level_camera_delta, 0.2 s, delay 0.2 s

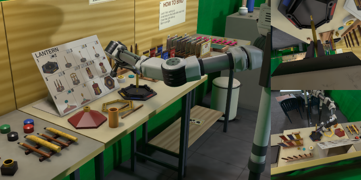R 6 558 1601, 46 66 60, -80 1 60, 11. Base. Camera 677, 0 38 93, 100 0 0

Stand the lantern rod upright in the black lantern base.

R500512500500500500489
